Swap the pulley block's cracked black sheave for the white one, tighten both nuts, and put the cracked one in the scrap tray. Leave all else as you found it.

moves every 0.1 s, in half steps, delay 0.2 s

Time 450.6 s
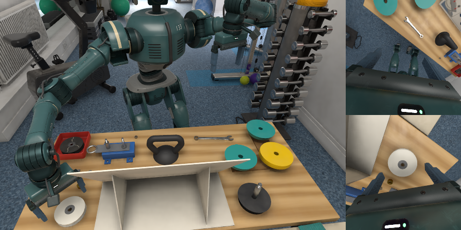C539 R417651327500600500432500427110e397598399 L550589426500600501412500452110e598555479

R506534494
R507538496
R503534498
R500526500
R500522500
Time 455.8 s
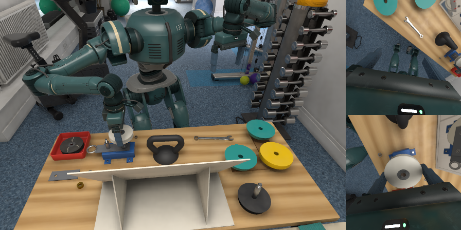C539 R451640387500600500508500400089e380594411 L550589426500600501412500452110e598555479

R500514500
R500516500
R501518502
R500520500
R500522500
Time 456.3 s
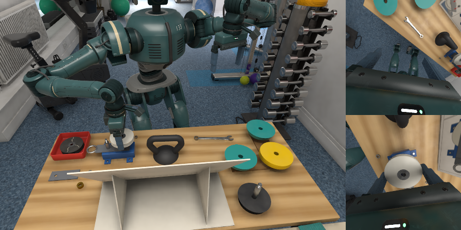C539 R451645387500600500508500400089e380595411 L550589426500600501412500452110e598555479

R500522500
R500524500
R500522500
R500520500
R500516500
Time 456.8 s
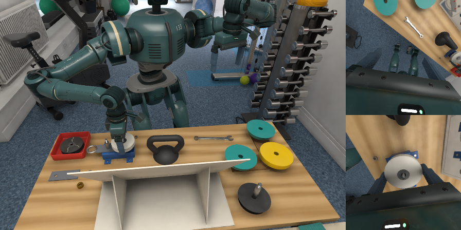C539 R451651387500600500508500400089e380597412 L550589426500600501412500452110e598555479

R500508500
hold
hold
R500504500500500500514
R500504500500500500513
hold
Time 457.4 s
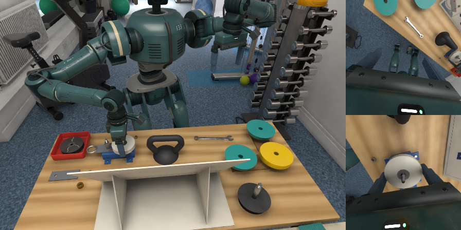C539 R451653387500600500508500400091e380597412 L550589426500600501412500452110e598555479

hold
R498492501
R500480500
R500468500
R500458500
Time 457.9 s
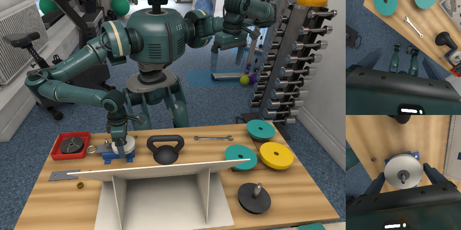C539 R451652387500600500508500400102e380597412 L550589426500600501412500452110e598555479

R500452500
R500448500
R483456491500500500487
R457474474
R436490460500500500477
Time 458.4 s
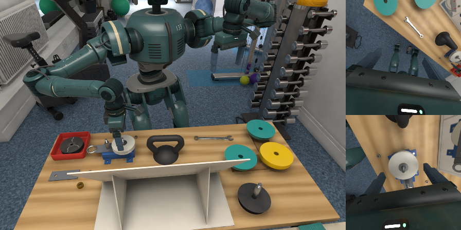C539 R450640387500600500508500400102e379593412 L550589426500600501412500452110e598555479

R427498456
R427500456500500500481
R426500455
R426500455498500501481
R426500455
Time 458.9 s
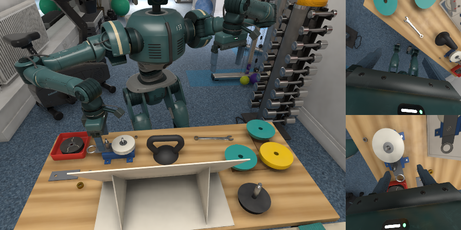C539 R432638376500600500508500400062e371583420 L550589426500600501412500452110e598555479

R434500445500500500485
R450500427
R477512419
R505530419498500501500e544552448
R517554440
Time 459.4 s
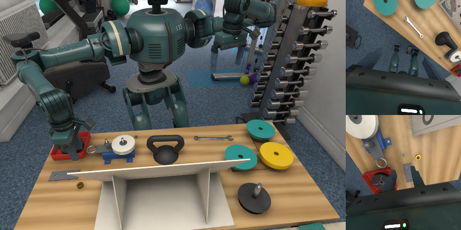C539 R416638359501600500508500400038e373586419 L550589426500600501412500452110e598555479

R511574471
R503574494
R502554499
R503528501
R501510502
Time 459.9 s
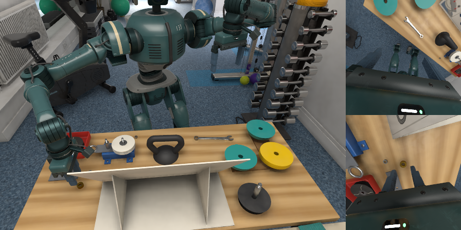C539 R417654349500600500508500400038e378594413 L550589426500600501412500452110e598555479

R500502500
R500500500
hold
hold
R500508500500500500496
R500518500500500500493
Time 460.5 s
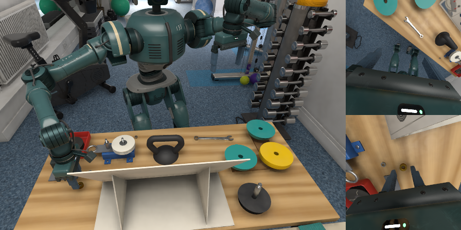C539 R418656349500600500508500400038e378594413 L550589426500600501412500452110e598555479

R502524499
R502524499
R500520500
R500514500
R500508500
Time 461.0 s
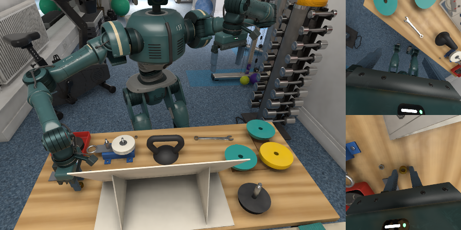C539 R418662349500600500508500400031e379596413 L550589426500600501412500452110e598555479

hold
hold
R500500500500500500469
hold
hold
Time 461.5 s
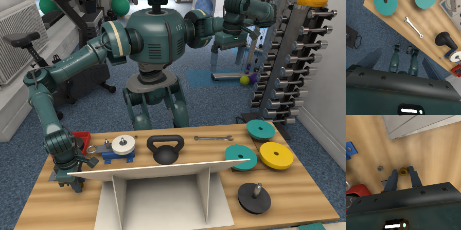C539 R418663349500600500508500400031e379596413 L550589426500600501412500452110e598555479

hold
hold
hold
R500488500
R500472500
R500448500
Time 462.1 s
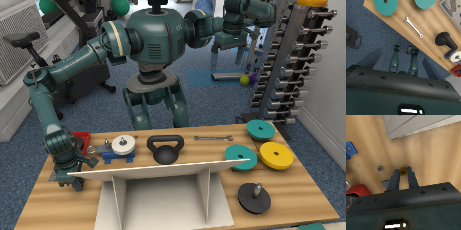C539 R418663349500600500508500400021e379596413 L550589426500600501412500452110e598555479

R501428502
R499414507
R495412519
R488438548
R487466574
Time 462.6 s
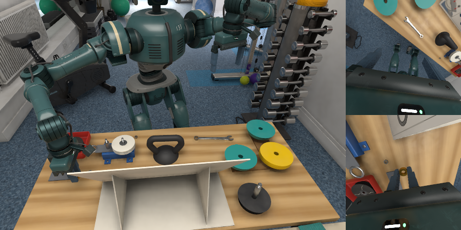C539 R418647350500600499508499400021e377591414 L550589426500600501412500452110e598555479

R512488583
R546498577
R572502565
R583502557
R588502554
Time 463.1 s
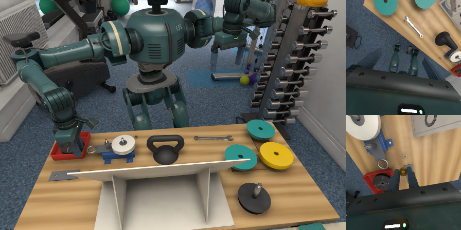C539 R422638369500600499508499400021e370581422 L550589426500600501412500452110e598555479

R587502552502500499500
R580500547
R568500539
R550500531
R530500520
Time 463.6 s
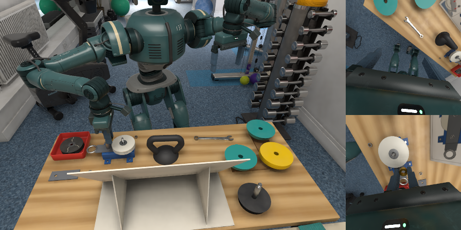C539 R445638383500600500508500400021e378592413 L550589426500600501412500452110e598555479

R514500508
Re501494497
hold
hold
hold
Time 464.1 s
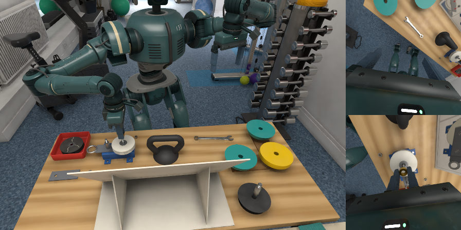C539 R451638387500600500508500400021e380593411 L550589426500600501412500452110e598555479

R500508500
R500516500
R500518500
R500514500
R500514500
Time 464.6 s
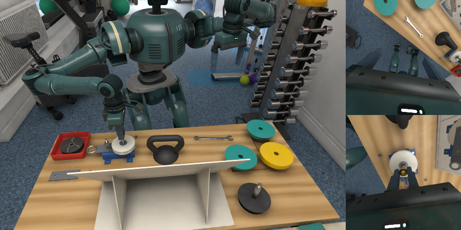C539 R451641387500600500508500400021e380594411 L550589426500600501412500452110e598555479

R500516500
R500520500
R500522500
R500522500
R500518500
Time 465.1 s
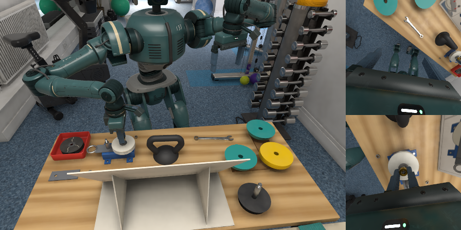C539 R451645387500600500508500400021e380595412 L550589426500600501412500452110e598555479

R500510500
hold
hold
R500502500500500500514
R500502500500500500512
